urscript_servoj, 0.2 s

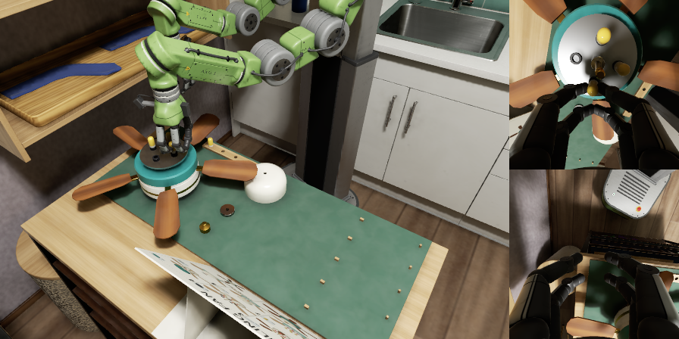R joints -6 -22 78 62 105 165 -6, 462 -156 138, 0 0 -100, -45 89 0, 31, tips 18 -24 146, 18 23 146, -18 23 146, -18 -23 146. L joints -5 31 35 51 109 159 152, 624 156 169, 0 1 -100, -79 -62 0, 8, tips 20 10 145, 18 -14 145, -18 -4 145, -18 4 144. Torso joints 751. Base. Camera 888 878 786, -41 -59 -69, -81 59 -3
servoj([-0.1097, -0.3850, 1.3682, 1.0788, 1.8318, 2.8764, -0.0974]) # right
rq_move(192) # right
set_thumb([0.018, -0.024, 0.146]) # right
set_index([0.018, 0.023, 0.146]) # right
set_middle([-0.018, 0.023, 0.146]) # right
set_ring([-0.018, -0.023, 0.146]) # right
servoj([-0.0807, 0.5395, 0.6060, 0.8937, 1.9099, 2.7827, 2.6596]) # left
rq_move(239) # left
set_thumb([0.020, 0.010, 0.145]) # left
set_index([0.018, -0.014, 0.145]) # left
set_middle([-0.018, -0.004, 0.145]) # left
set_ring([-0.018, 0.004, 0.144]) # left
set_torso([0.751])
set_base([0.000, 0.000, 0.0000])

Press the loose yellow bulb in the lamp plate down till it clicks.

servoj([-0.0865, 0.5209, 0.6045, 0.9258, 1.8842, 2.8109, 2.7326]) # left
rq_move(255) # left
set_thumb([0.019, -0.028, 0.116]) # left
set_index([0.018, 0.037, 0.100]) # left
set_middle([-0.018, 0.044, 0.097]) # left
set_ring([-0.018, -0.043, 0.096]) # left
set_base([0.000, 0.000, -0.0001])
